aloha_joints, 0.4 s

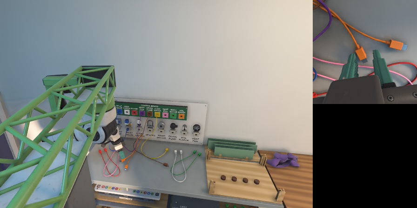R joints -71 65 110 115 -63 -71 22, 676 -20 61, 9 -22 -97, -94 -33 -1, 30. Torso joints 537. Base. Camera -387 -212 930, 91 -4 -42, -4 -100 0
[-1.237, 1.128, 1.921, 2.000, -1.102, -1.236, 0.382, 0.32, 0.537, 0.000, 0.000, 0.000]

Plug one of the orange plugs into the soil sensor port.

[-1.169, 1.234, 1.952, 2.014, -1.251, -1.209, 0.853, 0.32, 0.537, 0.000, 0.000, 0.000]
